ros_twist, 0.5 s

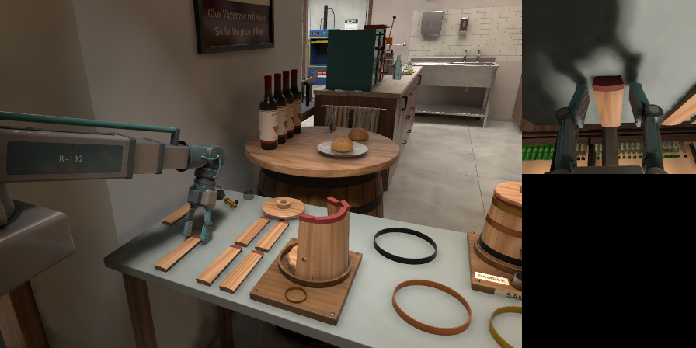R 506 -137 25, -42 0 -91, 0 -100 0, 48. Base. Camera -225 -718 557, 84 42 -36, 44 -90 -2

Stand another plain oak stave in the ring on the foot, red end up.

twist: {linear: {x: 0.000, y: 0.000, z: -0.001}, angular: {x: 0.00, y: 0.00, z: 0.00}}
gripper: {position: 0.035}
cmd_vel: {linear: {x: 0.000, y: 0.000}, angular: {z: 0.000}}
